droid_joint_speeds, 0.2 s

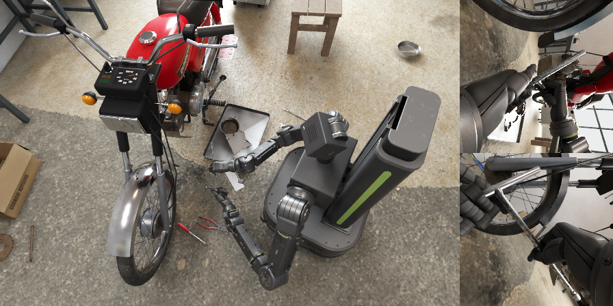R joints 36 7 -67 102 -21 -59 43, 516 131 237, 62 13 -78, 63 52 58, 0, tips 10 45 98, 18 24 95, 5 39 51, -9 36 47, -18 35 42. L joints -15 46 -20 113 7 20 157, 430 164 250, 27 -84 48, -90 -5 43, 0, tips 46 -84 66, 19 -39 46, 4 -37 44, -10 -36 39, -24 -37 41. Torso joints 37. Base. Camera 53 566 1551, 29 -38 -88, -87 -49 -7

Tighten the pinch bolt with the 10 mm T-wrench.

[0.00, 0.00, 0.00, 0.00, 0.00, 0.00, 0.00, 1.00, 0.000, 0.000, 0.000, 0.000, 0.000, 0.000, 0.000, 0.000, 0.000, 0.000, 0.000, 0.000, 0.000, 0.000, 0.000, 0.00, 0.00, 0.00, 0.00, 0.00, 0.00, 0.00, 1.00, 0.000, 0.000, 0.000, 0.000, 0.000, 0.000, 0.000, 0.000, 0.000, 0.000, 0.000, 0.000, 0.000, 0.000, 0.000, 0.000, 0.032, 0.047, -0.54]
